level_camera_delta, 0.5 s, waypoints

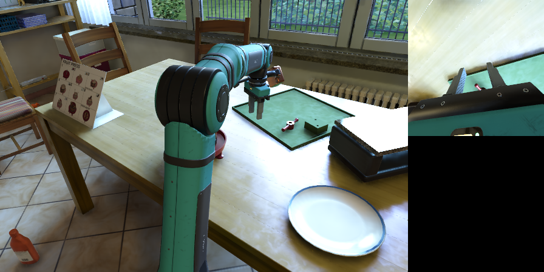R 169 532 986, -1 100 0, -38 -1 92, 48. Camera 1431, -3 54 84, 100 6 0

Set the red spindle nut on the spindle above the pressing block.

R661566559500500499500
